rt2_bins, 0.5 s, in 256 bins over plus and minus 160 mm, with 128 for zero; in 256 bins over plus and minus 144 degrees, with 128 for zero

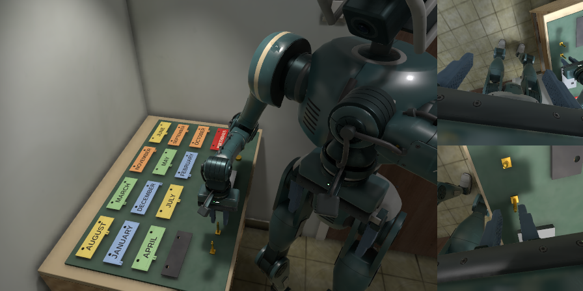R 264 -222 90, -1 1 -100, 53 -85 -1, 26. L 339 98 438, 0 0 -100, 0 -100 0, 110. Base. Camera 678 199 862, -54 -55 -64, -70 71 -2

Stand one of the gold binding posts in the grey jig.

0 129 124 124 128 128 128 194 128 128 128 128 128 128 0 128 128 128
